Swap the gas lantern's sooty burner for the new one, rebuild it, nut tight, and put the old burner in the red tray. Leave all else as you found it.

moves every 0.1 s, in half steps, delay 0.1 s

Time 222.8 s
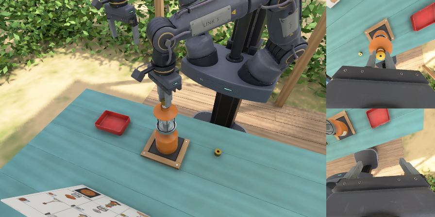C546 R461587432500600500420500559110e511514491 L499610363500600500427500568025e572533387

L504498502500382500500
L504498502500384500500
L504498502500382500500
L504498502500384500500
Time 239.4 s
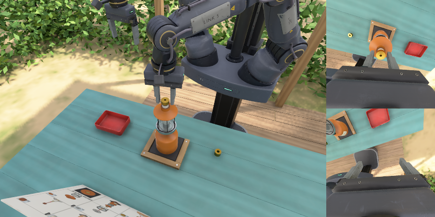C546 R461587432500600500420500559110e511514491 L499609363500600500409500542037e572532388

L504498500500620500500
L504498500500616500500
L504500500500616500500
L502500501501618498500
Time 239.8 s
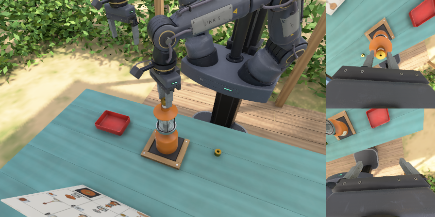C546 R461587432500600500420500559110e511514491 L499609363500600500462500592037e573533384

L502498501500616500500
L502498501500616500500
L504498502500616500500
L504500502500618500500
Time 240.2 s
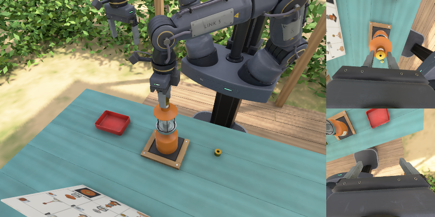C546 R461587432500600500420500559110e511514491 L499609363500600500554500584037e575536378

L503500499500616500500
L502500501500618500500
L502498501500618500500
L504498502500618500500
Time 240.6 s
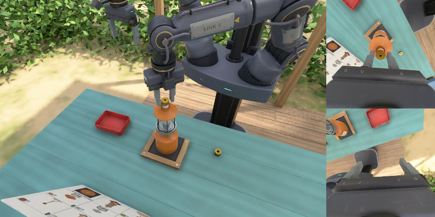C546 R461587432500600500420500559110e511514491 L499609363500600500599500516037e576539374

L504498502499616502500
L504498500500618500500
L503498499500610500463
L503500499500572500500
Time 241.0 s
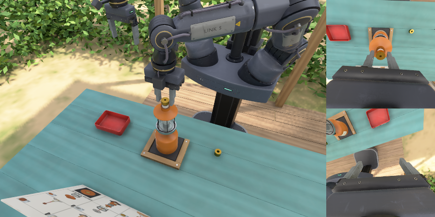C546 R461587432500600500420500559110e511514491 L499609363500600500578499437037e577542370

L502500501
hold
hold
hold
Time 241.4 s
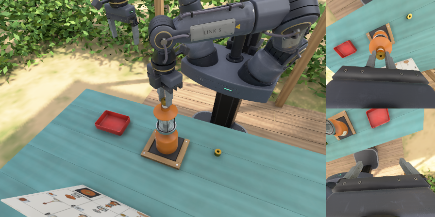C546 R461587432500600500420500559110e511514491 L499609363500600500563499422025e577542369

L502498501502492501500e501506494
L502498501500454500500
L502498501500410500500
L504498502499388502500
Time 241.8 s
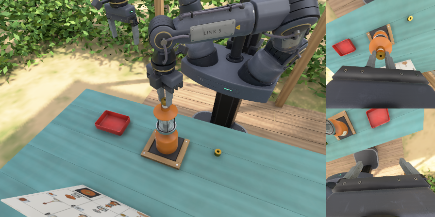C546 R461587432500600500420500559110e511514491 L499609363500600500578500437025e577541370

L504498502500384500500
L504498502500382500500
L504498502500380500500
L504498500500384500500
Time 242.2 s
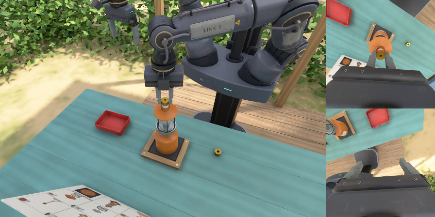C546 R461587432500600500420500559110e511514491 L499609363500600500599500517025e576538375

L504498500500384500500
L504498500500382500500
L504498502500380500500
L504498502500382500500
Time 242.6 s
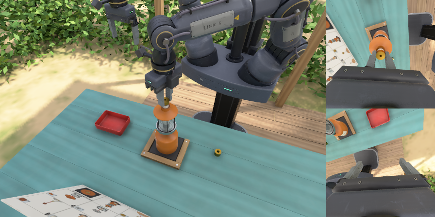C546 R461587432500600500420500559110e511514491 L499609363500600500554500584025e575535379

L504498502500382500500
L504498502500382500500
L504498502500380500500
L504498502500380500500
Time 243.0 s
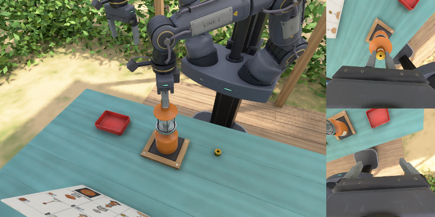C546 R461587432500600500420500559110e511514491 L499609363500600500471500596025e573533384

L504498502500384500500
L504498502500384500500
L504498502500384500500
L504498502500384500500
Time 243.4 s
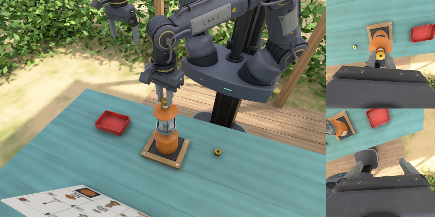C546 R461587432500600500420500559110e511514491 L499609363500600500409500542025e571532390

L504498502500384500500
L504498502500384500500
L504498502500380500500
L504498502500380500500
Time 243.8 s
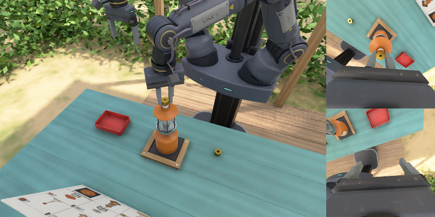C546 R461587432500600500420500559110e511514491 L499609363500600500408500460025e568531395

L504496502500384500500
L504496502500382500500
L504496502500390500500
L504496502500430500500
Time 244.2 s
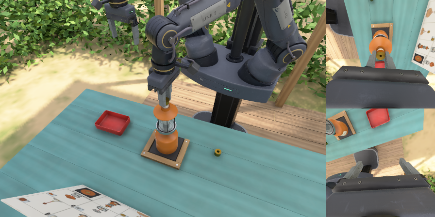C546 R461587432500600500420500559110e511514491 L499609363500600500468500405025e566531401

L504496502500472500500
hold
hold
L502496501500500500512
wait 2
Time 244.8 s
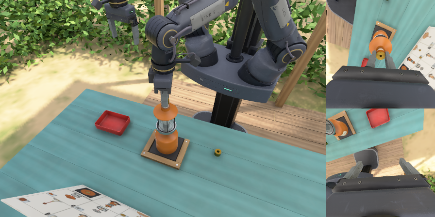C546 R461587432500600500420500559110e511514491 L499609363500600500489500401025e565531402

hold
hold
L504500500
L504500500500508500500
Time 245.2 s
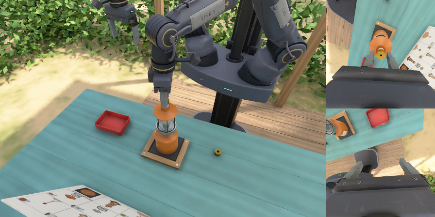C546 R461587432500600500420500559110e511514491 L499608363500600500489500401037e565531402

L504500500500546500500
L503500499500588500500
L503500499500612500500
L503498499500618500500
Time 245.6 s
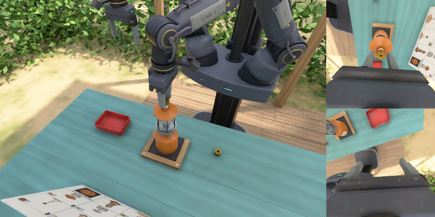C546 R461587432500600500420500559110e511514491 L499609363500600500450500414037e566531400

L504498502500618500500
L504498502500618500500
L504500500500618500500
L503498499500620500500
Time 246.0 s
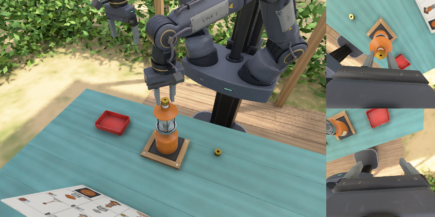C546 R461587432500600500420500559110e511514491 L499609363500600500400500491037e570531393

L503498499500618500500
L502498501500618500500
L504500502500618500500
L504498502500618500500
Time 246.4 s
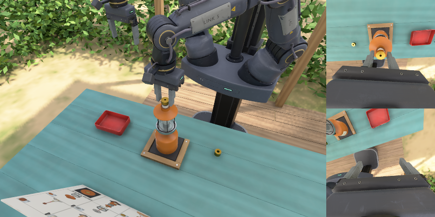C546 R461587432500600500420500559110e511514491 L499609363500600500427500569037e572532387

L504498500500618500500
L503498499500616500500
L502500501500616500500
L502500501500616500500
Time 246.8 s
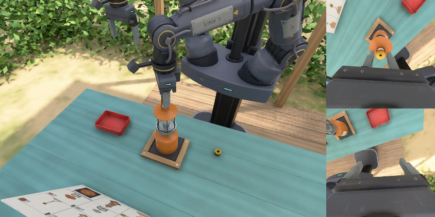C546 R461587432500600500420500559110e511514491 L499609363500600500493500600037e574533383

L504500502500618500500
L504498502500618500500e507516470
L504498502500616500500
L503498499500618500500
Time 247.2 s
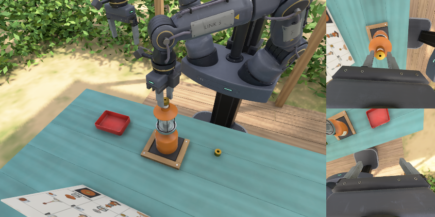C546 R461587432500600500420500559110e511514491 L499609363500600500577500564037e576537376

L503500499500618500500
L502500501500618500500
L502500501500616500500
L502498501499618502500
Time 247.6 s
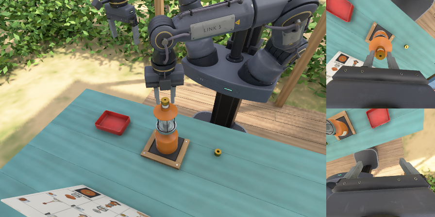C546 R461587432500600500420500559110e511514491 L499609363500600500599500484037e576540372

L504498500499616502500
L504500500500610500463
L502500501500572500500
hold
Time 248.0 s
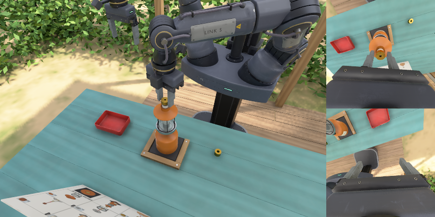C546 R461587432500600500420500559110e511514491 L499609363500600500564500423037e577542369

L504498502500504500500
hold
hold
L504498502500492500500
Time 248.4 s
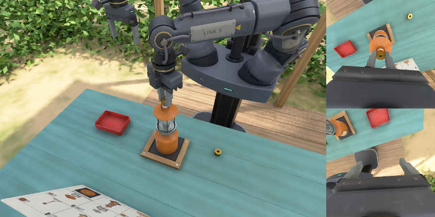C546 R461587432500600500420500559110e511514491 L499609363500600500563500422025e577542369

L504498502500452500500
L504498502500408500500
L504498502500384500500
L504498502500382500500
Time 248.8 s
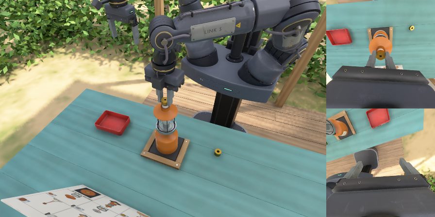C546 R461587432500600500420500559110e511514491 L499609363500600500593500465025e577540371

L504498502500380500500
L504498502500382500500
L504498502500380500500
L504498502500380500500
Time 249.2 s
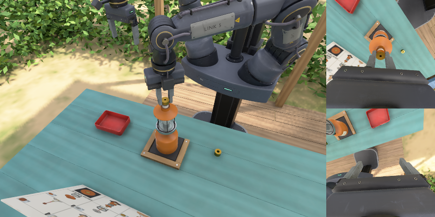C546 R461587432500600500420500559110e511514491 L499609363500600500588500548025e576537376

L504498502500380500500
L504498502500380500500e493494517
L504498502500380500500
L504498500500380500500
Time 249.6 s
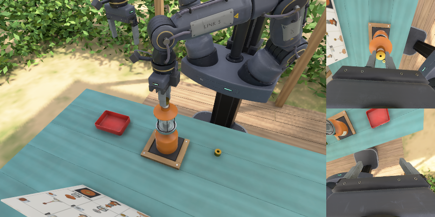C546 R461587432500600500420500559110e511514491 L499609363500600500521500598025e574535380

L504498502500382500500
L504496502500382500500
L504496502500380500500
L504496502500380500500
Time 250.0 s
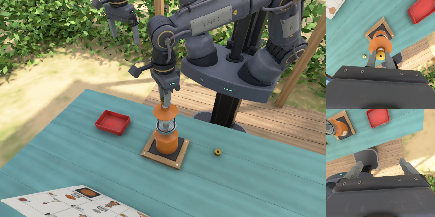C546 R461587432500600500420500559110e511514491 L499609363500600500441500580025e573533385

L504496502500380500500
L504496502500378500500
L504496502500378500500
L504496502500382500500
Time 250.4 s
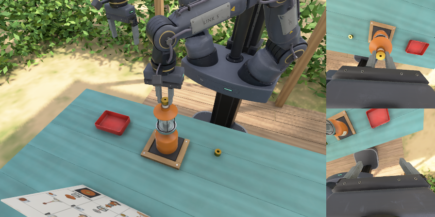C546 R461587432500600500420500559110e511514491 L499609363500600500401500517025e571532389

L504496502500382500500
L504498502500382500500
L504500502500382500500
L504500502500388500500
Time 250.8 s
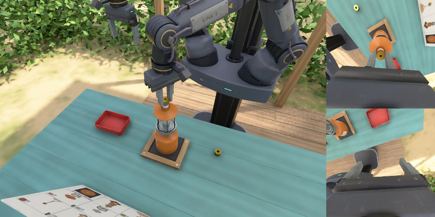C546 R461587432500600500420500559110e511514491 L499609363500600500430500429025e568531397

L502498501500428500500
hold
hold
hold
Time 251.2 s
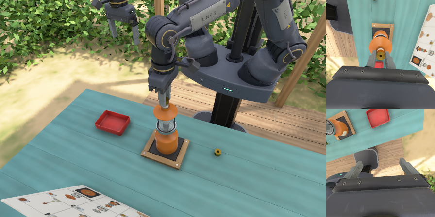C546 R461587432500600500420500559110e511514491 L499609363500600500455500411025e567531399

L504496502
L504492502
L504492502
L503494499
hold
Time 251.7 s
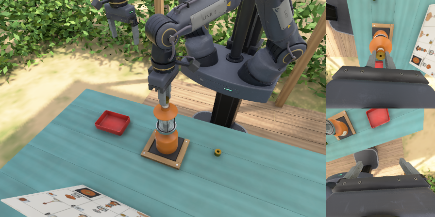C546 R461587432500600500420500559110e511514491 L499608363500600500455500411025e567531399

hold
hold
R505498494500500500460 L504490500
R510498489500498500460 L504480502
R514498482500498500460 L502476501
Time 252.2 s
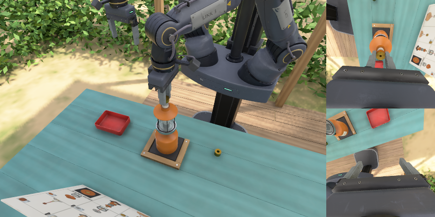C546 R462587431500600500419500559110e511514491 L499606363500600500455500411025e567531399

R517500475500498500500 L503478499
R524500463500498500460 L503486499
R529502452500496500460 L510494498500502500500
R538502436499494502467 L539498491500516500500
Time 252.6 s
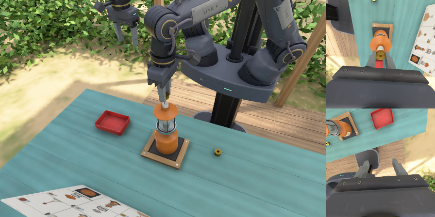C546 R466587424500600500418500558054e510514487 L499603363500600500454500411025e568530399

R549506419499492502500 L571502480500532500500
R557508403500492500500 L592530471500546500500
R563512391500490500500 L601564467500554500500
R563518386500490500500 L600588464500558500500
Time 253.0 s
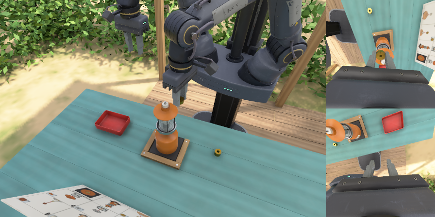C546 R476589404500600500415500552036e508515474 L516610358500600500430500429025e580524395

R563522391500490500500 L594592466500558500500
R561526394498490499500 L589596467500558500500
R561530394497490501500 L586598468500558500500
R560540394497492501500 L586602468500560500500
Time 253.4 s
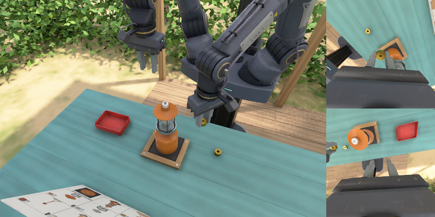C546 R489595381500600500411500546036e508519456 L535630351500600500407500463025e587524386

R557546399499492502500 L586602468500560500500
R545546422500492500500 L586602468500560500500
R532536447498494499500 L585598467500558500500
R515520476 L584598469498558499500
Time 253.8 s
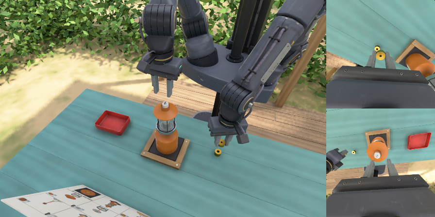C546 R499604364500600501409500542036e510526439 L552652344500600500400500505025e591531372

L581596470498556499500
L567578476500546500500
R498498504 L548558482500534500500
L525530491500520500500
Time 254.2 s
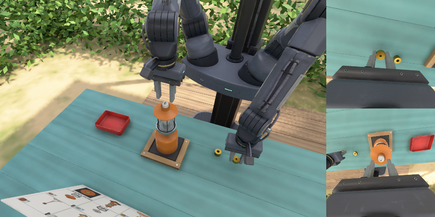C546 R499605363500600500409500541036e510526439 L566669338500600500408500538025e594541360

hold
hold
hold
L501498503
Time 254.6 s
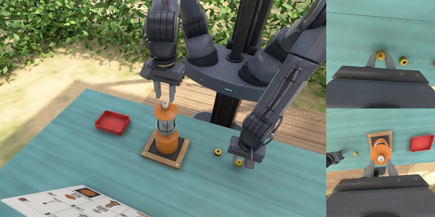C546 R499605363500600500409500541036e510526439 L567671338500600500409500541025e595542359

hold
R500498504
hold
hold
R501498503
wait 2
R501508503 L499506502
R501520503 L499514502
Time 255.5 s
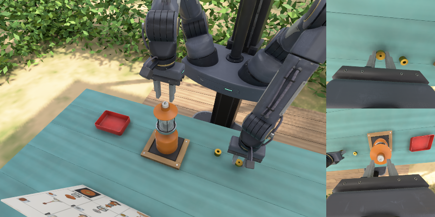C546 R499605363500600500409500541036e510526439 L567671338500600500409500541025e595542359

R501528503 L499518502
R501528503 L499516502
R501524503 L500514500
R499518502 L500510500
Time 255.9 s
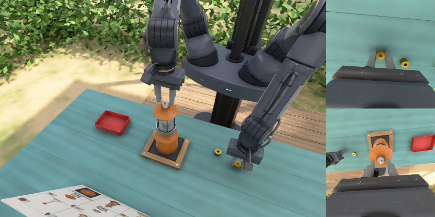C546 R499611363500600500409500541036e510527437 L567674338500600500409500541025e593545358

R499510502
L501500503
hold
R503498504500498500481 L501500503499500502514
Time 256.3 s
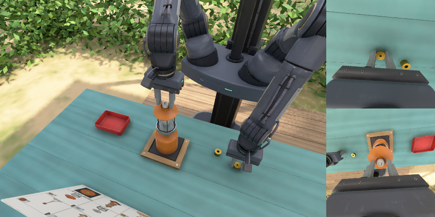C546 R499613363500600500409500541036e510528437 L567676338500600500409500541025e592545358

hold
L501500503500500500500
hold
hold
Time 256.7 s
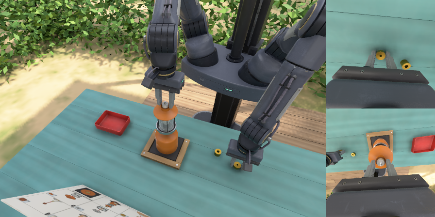C546 R499613364500600500409500541025e510527437 L567676338500600500409500541036e593545357

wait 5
L499498502
hold
L499498502
L499498502
hold
R499496502 L499496502
R499486502 L501486503
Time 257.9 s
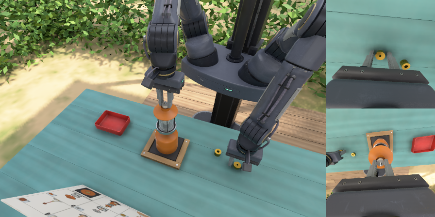C546 R499613363500600500409500541021e510527437 L567676338500600500409500541039e592545358

R501472503 L501474503
R502450501 L501460503
R497438505 L496450503500500500507
R480454526 L479446510e514470521
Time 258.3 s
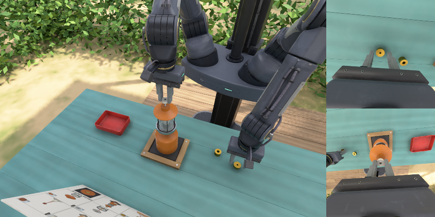C546 R499604363500600500409500541021e510526439 L567668338500600500409500541039e595540361

R461488550 L459446517
R444522565 L442438524
R439546570 L436428528
R439564570 L432420528
